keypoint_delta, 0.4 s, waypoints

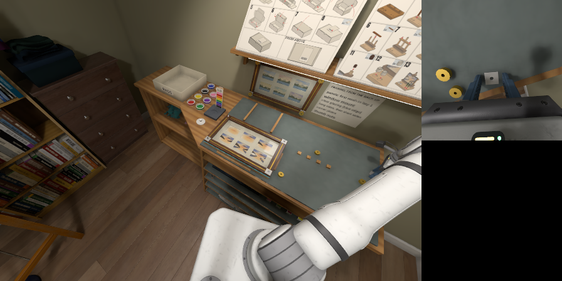R 796 684 338, 0 100 0, 78 0 63, 42. Base. Camera 1526, 0 78 62, 100 0 0

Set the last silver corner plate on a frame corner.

R500500500518500515482500486 B500500500
